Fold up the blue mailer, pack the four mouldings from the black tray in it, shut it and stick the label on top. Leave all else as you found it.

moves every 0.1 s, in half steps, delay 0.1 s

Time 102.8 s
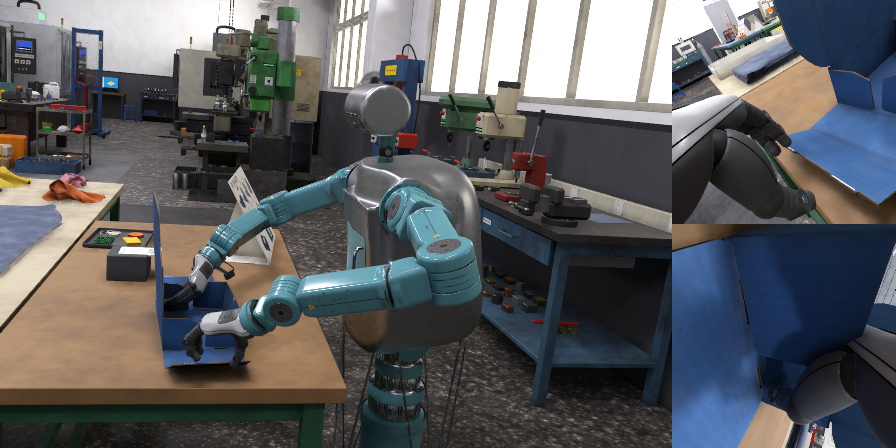C511 R409635635425564484524505403000t517544620i521558623m504557623e465587730 L455625536486591539598517495054t515487624i521419625m504419625e552563502

L493544507509484494500
L494528509
L495510505502498498500
L498502502500500500500
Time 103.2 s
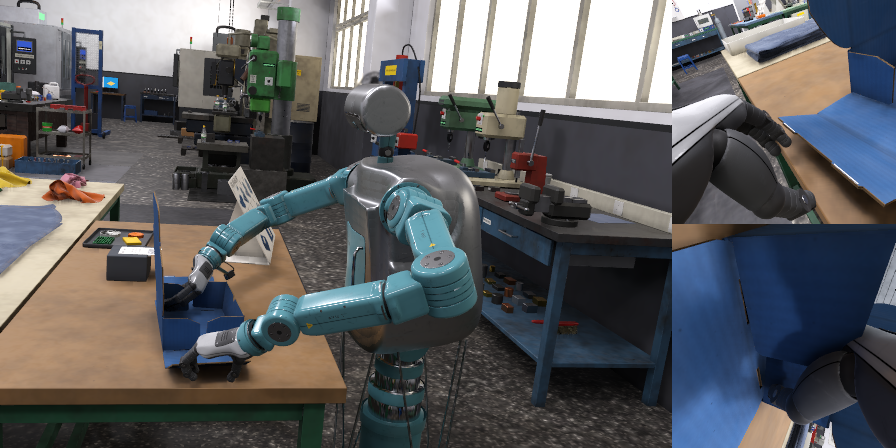C511 R409635635425564484524505403000t517544620i521558623m504557623e465587730 L454632536486588545599512508054t515487624i521419625m504419625e550568502

hold
hold
L490508523
L481512545
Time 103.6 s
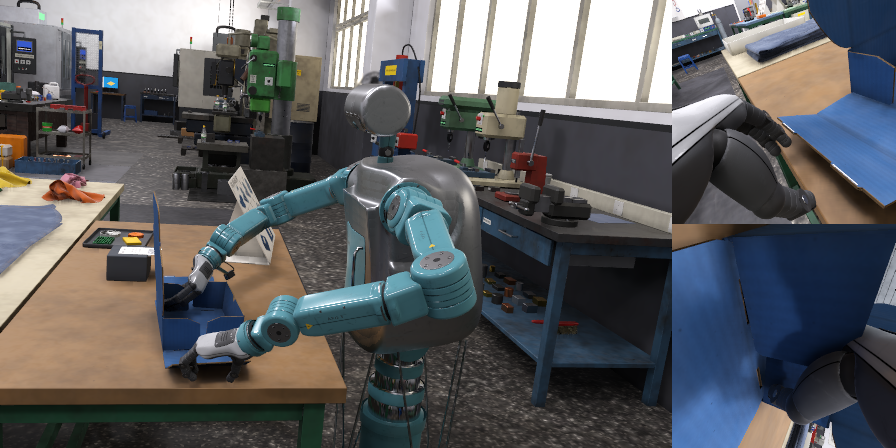C511 R409635635425564484524505403000t517544620i521558623m504557623e465587730 L453632536486588545599512508054t515487624i521419625m504419625e550569503

L483496546
L488474532
L489466528
L488466532498502500500
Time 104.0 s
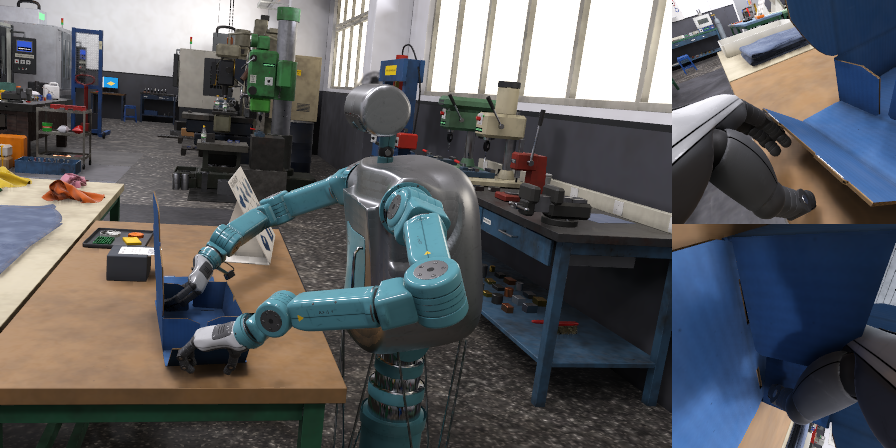C511 R409635635425564484524505403000t517544620i521558623m504557623e465587730 L451631544486588545599512508054t515487624i521419625m504419625e548573503

L486456534488510500500
L486450534477518502500
L485450536471522505500i501499500
L483456538468522506500
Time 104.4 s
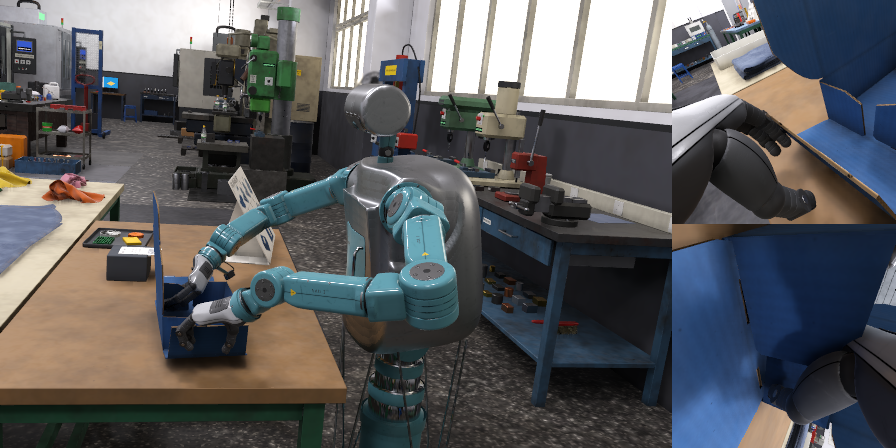C511 R409635635425564484524505403000t517544620i521558623m504557622e465587730 L448622551488592538599513500054t515487624i521419625m504419625e544574504

L483462539470526509500
L482466543472528509500i501500500e453514510
L479472547474530507500
L477476549476532508500
